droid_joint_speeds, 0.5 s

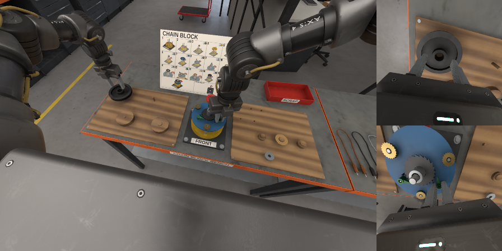R joints 113 3 -122 109 -54 12 -6, 456 -56 116, 0 -1 -100, 33 -94 1, 13. L joints 101 41 -128 59 -67 22 -72, 599 507 74, 0 0 -100, -3 -100 0, 58. Torso joints 795. Base. Camera 117 13 587, 51 10 -86, 19 -98 0

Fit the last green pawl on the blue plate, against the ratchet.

[0.00, 0.00, 0.00, 0.00, 0.00, 0.00, 0.00, 0.75, 0.00, 0.00, 0.00, 0.00, 0.00, 0.00, 0.00, 0.47, 0.000, 0.000, 0.000, 0.000]
